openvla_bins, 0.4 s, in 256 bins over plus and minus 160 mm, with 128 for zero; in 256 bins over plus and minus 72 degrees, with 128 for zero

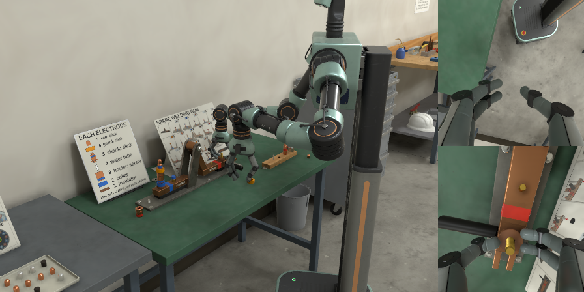R 13 61 2275, 1 93 36, -90 -15 42, 29, tips 0 -24 130, 12 22 131, -12 21 131. L 80 106 1615, 2 93 38, 90 14 -41, 29, tips 0 24 145, 12 -22 146, -12 -22 146. Base. Camera 940, -1 -93 -36

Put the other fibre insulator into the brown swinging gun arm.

128 132 129 128 128 128 28 128 124 129 128 132 129 128 131 129 128 128 128 128 128 128 59 128 128 128 128 128 128 128 128 128 128 128 128
